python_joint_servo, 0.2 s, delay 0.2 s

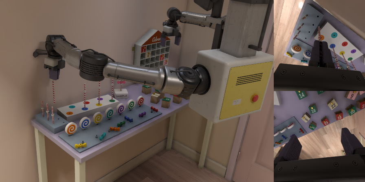R joints 113 20 -94 83 -69 96 -116, 544 -59 348, 0 0 -100, 0 -100 0, 94. L joints 116 69 -117 66 95 -88 34, 521 645 235, 6 8 -100, 63 -78 -2, 5. Torso joints 337. Base. Camera -780 969 764, 78 -48 -41, -50 -86 7
right.servo_j([1.970, 0.352, -1.642, 1.455, -1.206, 1.680, -2.032])
right.gripper.move(0.094)
left.servo_j([2.029, 1.207, -2.041, 1.161, 1.659, -1.535, 0.599])
left.gripper.move(0.005)
torso.move(0.337)
base.move(0.000, 0.000, 0.000)

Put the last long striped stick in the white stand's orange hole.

left.servo_j([2.106, 1.256, -2.084, 1.334, 1.636, -1.573, 1.014])
left.gripper.move(0.006)
